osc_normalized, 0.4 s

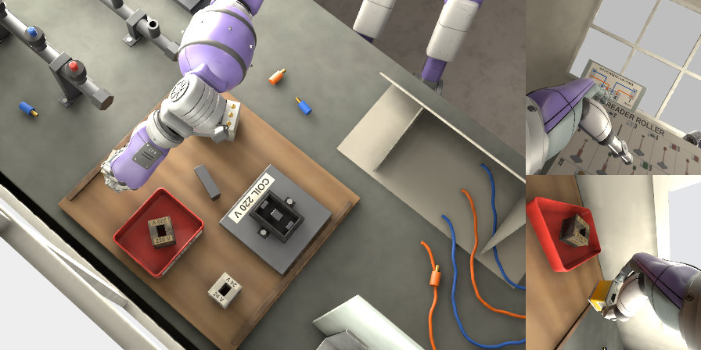R 659 -444 98, -5 -63 -78, 100 -8 0, 25, tips 15 18 125, 15 72 126, 6 44 64, -10 41 57. L 381 303 271, 37 -88 -30, -89 -25 -37, 96, tips 15 12 123, 21 -106 124, 4 -106 125, -13 -107 122. Base. Camera 913 -144 1125, -30 -5 -95, -33 94 5

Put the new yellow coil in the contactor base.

[-0.033, 0.389, 0.016, -0.002, -0.002, 0.450, 0.78, 0.000, 0.000, 0.000, 0.000, 0.000, 0.000, 0.000, 0.006, -0.004, 0.000, 0.008, -0.009, 0.000, 0.000, 0.000, 0.000, 0.000, 0.000, -1.00, 0.000, 0.000, 0.000, 0.000, 0.000, 0.000, 0.000, 0.000, 0.000, 0.000, 0.000, 0.000, 0.000, 0.000, 0.000]
